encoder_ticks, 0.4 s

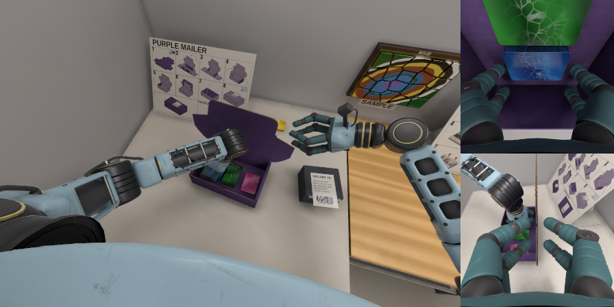R joints 21 42 -26 103 100 -63 31, 479 -85 1078, 14 89 -42, 99 -17 -2, 17, tips 19 -17 131, 19 16 131, -19 17 131, -19 -17 131. L joints 32 20 -62 83 21 -99 41, 439 160 845, 6 37 -93, -99 17 0, 84, tips 18 50 131, 19 -50 131, -19 -49 131, -19 49 131. Torso joints 831. Base. Head 13 59. Camera 120 15 1515, 50 12 -86, 23 -97 0
2287,2522,1750,3220,3190,1335,2396,17,19,-17,131,19,16,131,-19,17,131,-19,-17,131,2415,2273,1346,2994,2289,917,2519,84,18,50,131,19,-50,131,-19,-49,131,-19,49,131,831,0,0,2048,2201,2717

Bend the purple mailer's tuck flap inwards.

2287,2522,1750,3220,3190,1335,2396,17,19,-17,131,19,17,131,-19,17,131,-19,-17,131,2421,2284,1355,3031,2297,885,2518,83,18,50,131,19,-50,131,-19,-49,131,-19,49,131,831,0,0,2048,2201,2717
